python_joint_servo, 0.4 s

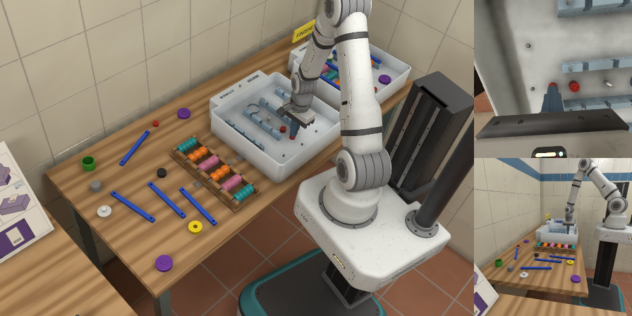R joints 106 38 128 1 14 60, -53 -385 62, 0 0 -100, 23 -97 0, 0. Torso joints 553. Base. Camera 796 485 1255, -38 -54 -75, -85 51 7
arm.servo_j([1.856, 0.666, 2.232, 0.012, 0.243, 1.046])
arm.gripper.move(0.000)
torso.move(0.553)
base.move(0.000, 0.000, 0.000)

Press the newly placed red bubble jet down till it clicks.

arm.servo_j([1.837, 0.557, 2.230, 0.006, 0.361, 1.070])
arm.gripper.move(0.040)
torso.move(0.552)
